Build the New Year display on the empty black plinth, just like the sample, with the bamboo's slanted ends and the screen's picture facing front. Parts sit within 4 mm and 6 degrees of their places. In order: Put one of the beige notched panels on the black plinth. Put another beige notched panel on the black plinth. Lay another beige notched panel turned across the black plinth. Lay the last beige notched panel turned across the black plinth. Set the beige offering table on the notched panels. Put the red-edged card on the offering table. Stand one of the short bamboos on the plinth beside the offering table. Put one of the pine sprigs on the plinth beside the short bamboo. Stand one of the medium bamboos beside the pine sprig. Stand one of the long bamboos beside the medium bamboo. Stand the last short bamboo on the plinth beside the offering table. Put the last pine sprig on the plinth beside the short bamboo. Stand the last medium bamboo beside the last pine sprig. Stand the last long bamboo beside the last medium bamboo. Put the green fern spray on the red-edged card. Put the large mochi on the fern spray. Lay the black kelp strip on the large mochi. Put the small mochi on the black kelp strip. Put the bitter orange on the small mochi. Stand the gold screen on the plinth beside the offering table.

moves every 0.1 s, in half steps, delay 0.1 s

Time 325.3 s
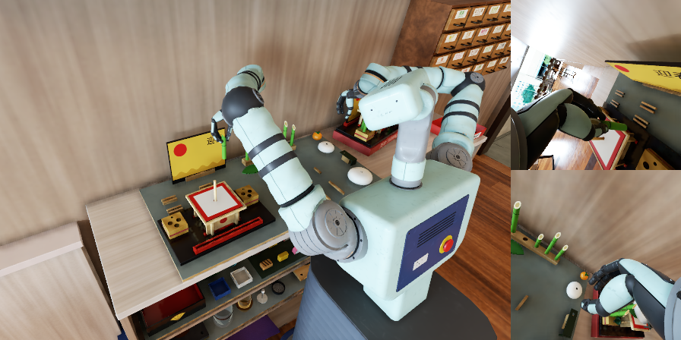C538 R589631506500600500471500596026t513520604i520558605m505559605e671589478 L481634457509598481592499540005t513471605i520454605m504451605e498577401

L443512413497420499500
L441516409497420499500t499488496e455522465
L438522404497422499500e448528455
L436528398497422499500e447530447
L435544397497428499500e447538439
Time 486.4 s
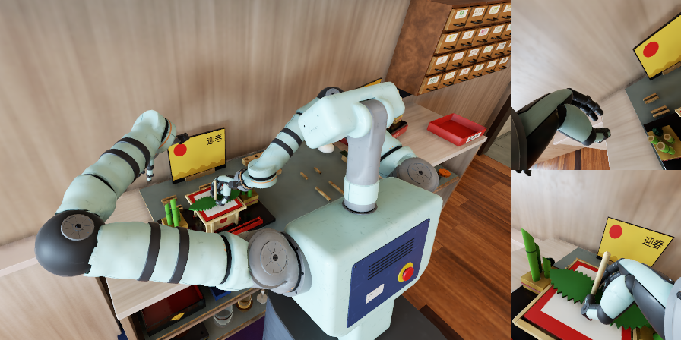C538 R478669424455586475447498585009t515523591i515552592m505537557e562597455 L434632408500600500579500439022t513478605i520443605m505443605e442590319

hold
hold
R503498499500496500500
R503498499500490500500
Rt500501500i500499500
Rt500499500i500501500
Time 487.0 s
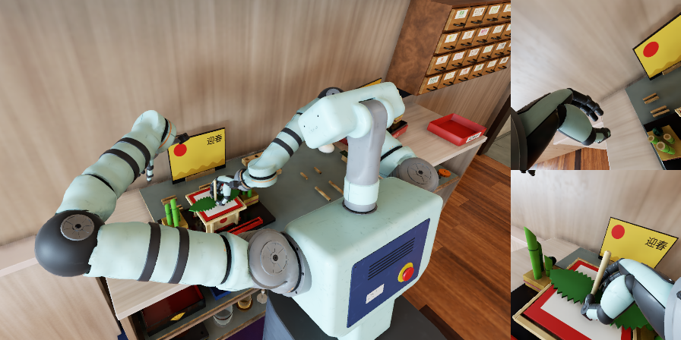C538 R478669424457586473444498583009t515523591i515552592m505537557e562597456 L434632408500600500579500439022t513478605i520443605m505443605e442590319

R503496499t500498500i500502500
Rt500497500i500503500
Rt499494500i499508499m500500502
Rt499493500i499509499m500500504
Rt499496499
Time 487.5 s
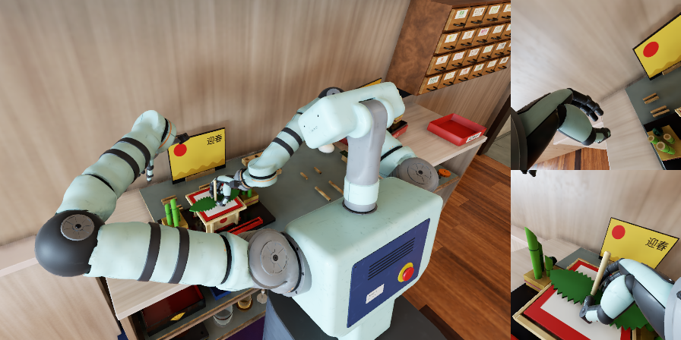C538 R478669424457586473444498583016t515519591i514557592m505536558e563597456 L434632408500600500579500439022t513478605i520443605m505443605e442590319

Rm500500503
Ri500501500
R503494499t499498500i500503500
R503474499t497493501i499507500m500500501
R503452499
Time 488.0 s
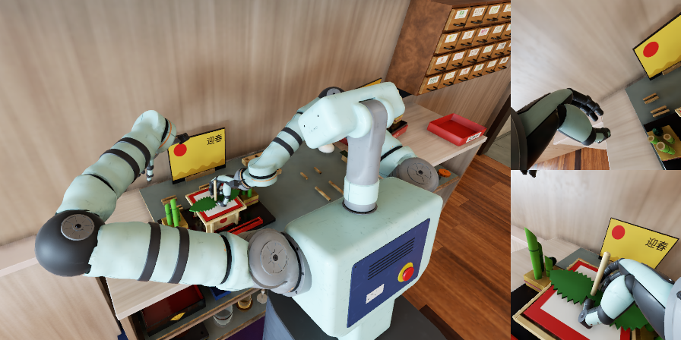C538 R478668424457586473444498583023t514515590i514564592m505536562e563597456 L434632408500600500579500439022t513478605i520443605m505443605e442590319

R508432502500504500500
R516420509499510502500t501498500
R526432520500516500500
R537448531500522500500e535456495
R557462549500534500500
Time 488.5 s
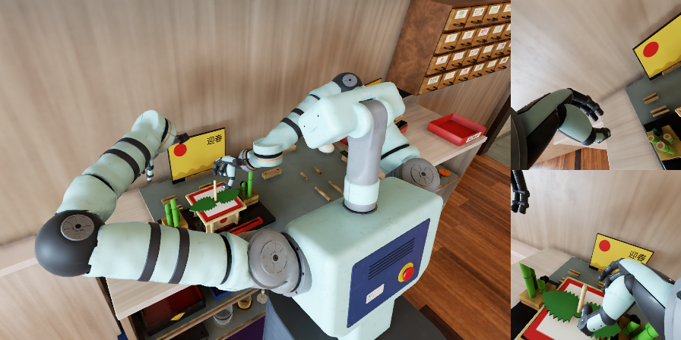C538 R481650428454586477452498587031t513509591i513569592m505536562e569586455 L434632408500600500579500439022t513478605i520443605m505443605e442590319

R577472566500548500500
R593486575500562500500
R600500575501572498500
R602508571501578498500
R601510566503580499500
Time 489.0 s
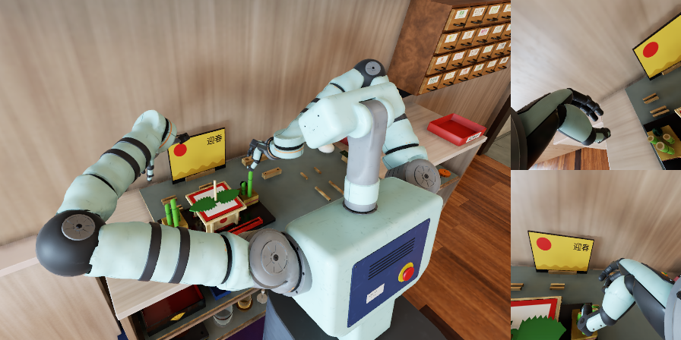C538 R505646447448585504504498600032t513509591i513569592m505536562e582576455 L434632408500600500579500439022t513478605i520443605m505443605e442590319

R604510561502582497500
R607510555502582497500
R610510553501580498500
R614510550501580498500
R618510548501580498500
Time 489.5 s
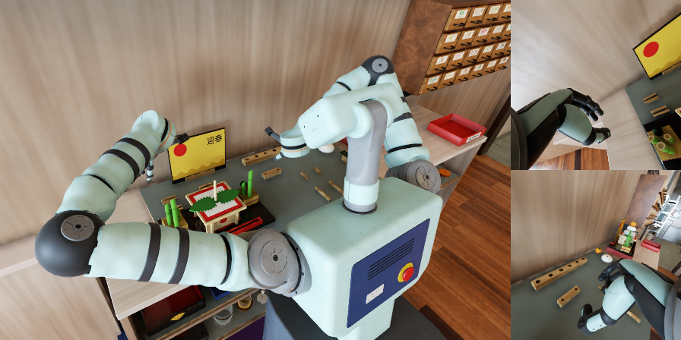C538 R534650464464585539571498570032t513509591i513569592m505536562e587573454 L434632408500600500579500439022t513478605i520443605m505443605e442590319

R620510545501576498500
R622508541502572497500
R625508540502568497500
R626510539501564498500
R627514537499560497500
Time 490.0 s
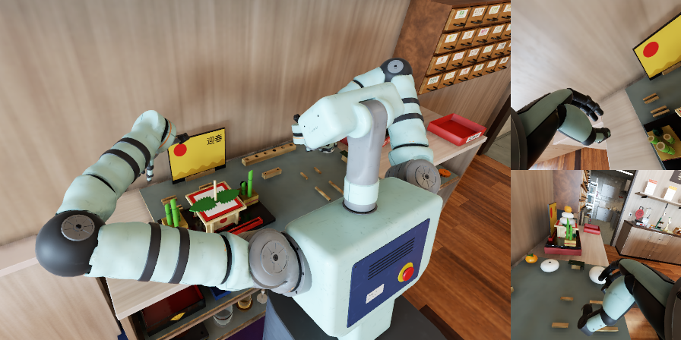C538 R568652476497585552600498509032t513509591i513569592m505536562e602576459 L434632408500600500579500439022t513478605i520443605m505443605e442590319

R626518534499554497500
R625524531501548498500
R624534530502544497500e590548509
R615546530502538497500e586560508
R591560523501530498500e559560509
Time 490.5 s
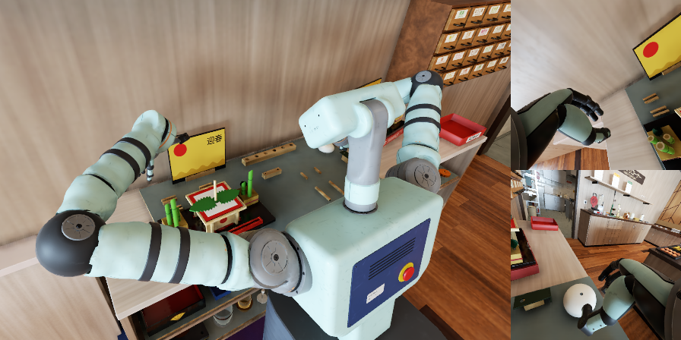C538 R602660485521585547593497464032t513509591i513569592m505536562e628584461 L434632408500600500579500439022t513478605i520443605m505443605e442590319

R564564514501522498500
R535554507501512498500
R513538501501506498500
R504518498
R501504498
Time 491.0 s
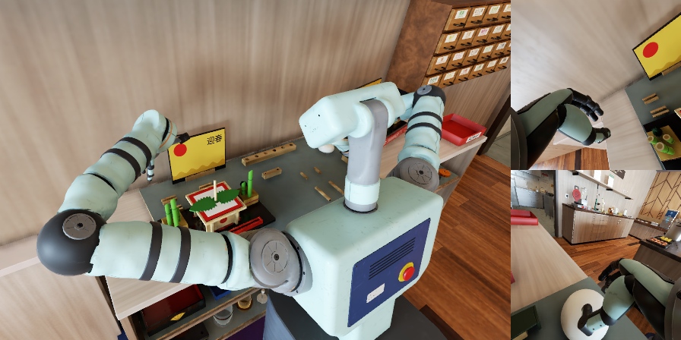C538 R614674487530585544587496450032t513509591i513569592m505536562e636596464 L435632409500600500579500439022t513478605i520443605m505443605e442590319

hold
hold
R503498499
hold
R501498498
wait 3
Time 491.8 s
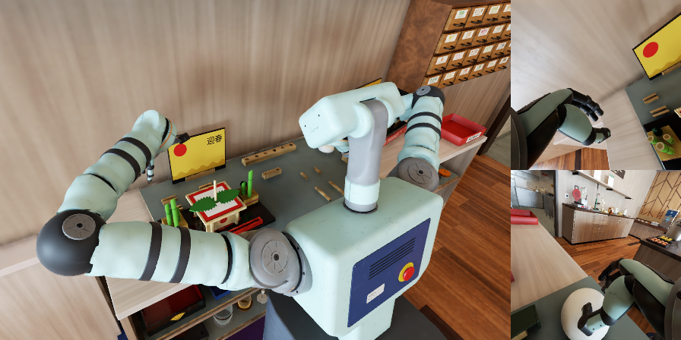C538 R615675487529585544587496450032t513509591i513569592m505536562e636596464 L435632408500600500579500439022t513478605i520443605m505443605e442590319

hold
R499498497
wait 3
Rt500499501i500502501m500500501
Rt501492507i500511504m499503510
Rt501481509i502526503m498523530
Rt500470504i504533499m498555533
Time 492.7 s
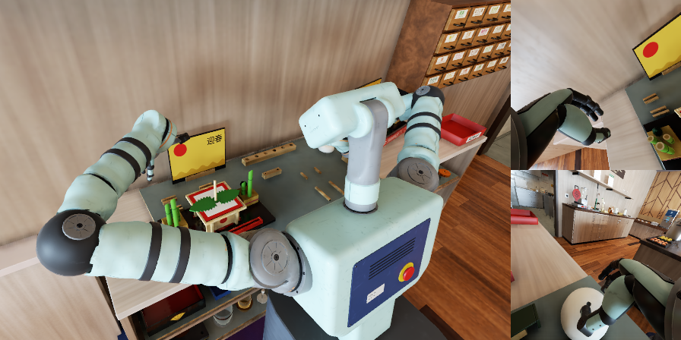C538 R614675487529585544587496450039t514505595i513576594m505537568e635596464 L435632408500600500579500439022t513478605i520443605m505443605e442590319

Rt499467492i505529495m499568519
Ri504517494m500552502
Rm500527493
Rm500511494
Rm500506497
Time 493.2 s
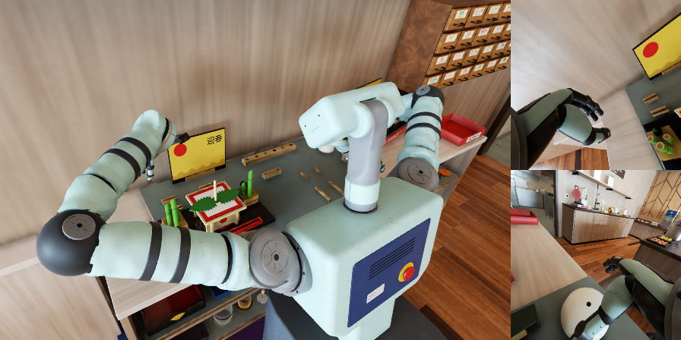C538 R614675487529585544587496450081t513470591i518609590m503606593e635596464 L435632408500600500579500439022t513478605i520443605m505443605e442590319

Rt500506505i500495504m500495505
Rt500512509i500489509m500489509
hold
Ri500495504m500495504
Ri500497502
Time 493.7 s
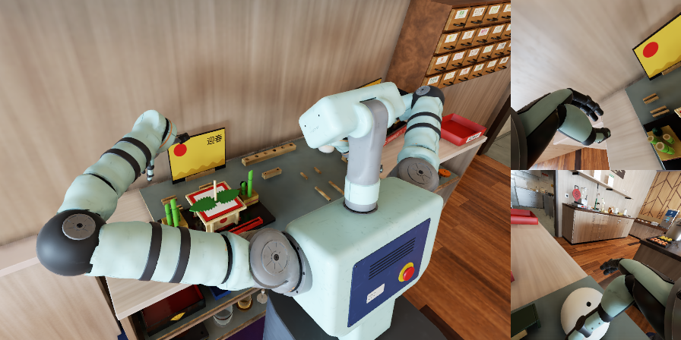C538 R614675487529585544587496450081t513479597i518600598m503600599e635596464 L435632408500600500579500439022t513478605i520443605m505443605e442590319

Ri500495502m500497501
Rt500494496i500498502m500498501
Rt500498499i500499501
Rt500505502i500498501m500498501
Rt500517507i500489504m500493502
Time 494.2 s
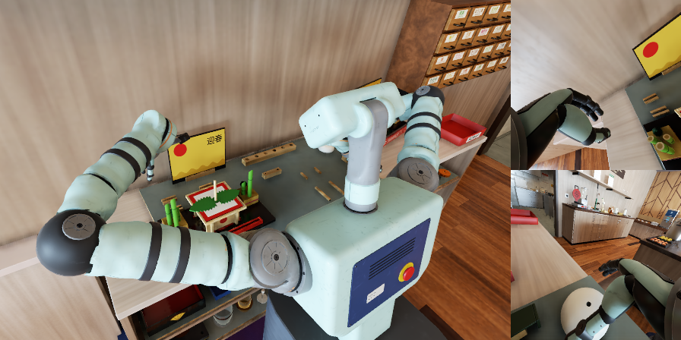C538 R614675487529585544587496450081t513478597i518598600m503598601e635596464 L435632408500600500579500439022t513478605i520443605m505443605e442590319

Rt500501501i500500499m500501500
Rt500502501i500498501m500499500
R501506498t500493498i500506498m500504499
R500522496501498503500t500496498
R499536497501496503500
